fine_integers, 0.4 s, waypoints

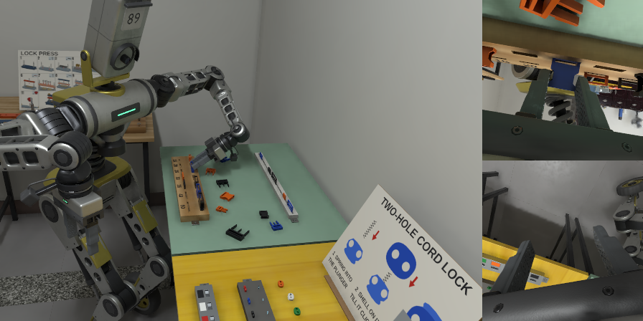R 381 -410 222, 0 0 -100, -98 17 0, 70. L 172 275 53, -57 -57 -58, 68 -73 5, 31. Base. Camera 995 -866 790, -43 78 -45, 86 51 7
38079,-41007,22187,20183,-24053,71,7000,17204,27527,5310,23412,8922,-11700,3069,0,0,0

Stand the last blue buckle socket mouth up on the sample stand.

38059,-40994,22220,20168,-24035,82,7000,17516,27673,4414,22736,8979,-12986,27,-5,5,-5
